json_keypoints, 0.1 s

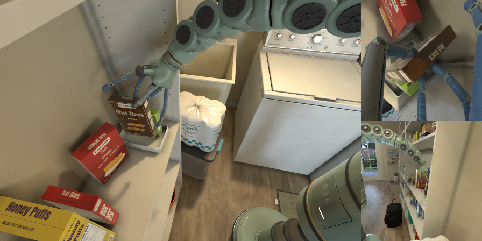R 767 -149 257, 63 12 -77, 5 -99 -12, 26, tips 0 -22 191, 102 -33 189, 10 14 190, -11 15 190, -102 -33 190. Camera 517 240 676, 15 -62 -77, -97 -22 -1
{"arm": {"points": [691.5, -163.8, 349.2, 765.9, -126.4, 259.8, 768.2, -172.0, 254.4], "thumb": [0.0, -21.5, 191.1], "index": [102.4, -33.3, 189.0], "middle": [10.4, 14.3, 190.4], "ring": [-10.8, 14.9, 190.5], "little": [-102.3, -33.3, 189.6]}}

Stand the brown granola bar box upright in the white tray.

{"arm": {"points": [690.8, -163.7, 348.2, 765.9, -133.2, 258.3, 767.5, -164.3, 254.5], "thumb": [0.0, 11.6, 175.7], "index": [102.3, -33.2, 189.1], "middle": [0.4, -7.7, 180.4], "ring": [-1.8, -10.2, 179.5], "little": [-102.2, -33.5, 189.6]}}
